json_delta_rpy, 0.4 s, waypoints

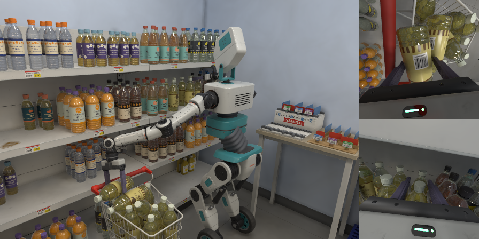R 611 -281 1137, 97 16 -21, 16 -99 0, 60. L 163 773 661, -29 6 -95, -90 -34 26, 96. Base. Camera -948 1375 1423, 70 -66 -28, -68 -73 3

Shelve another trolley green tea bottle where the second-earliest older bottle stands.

{"right": {"position": {"x": 0.3, "y": 0.1, "z": 0.1}}, "left": {"position": {"x": 0.0, "y": 0.0, "z": 0.2}, "rotation": {"roll": 0.1, "pitch": 0.0, "yaw": 0.5}, "grip": 0.43}, "base": {"forward": 0.1, "left": 0.1, "turn_left": 0.0}}
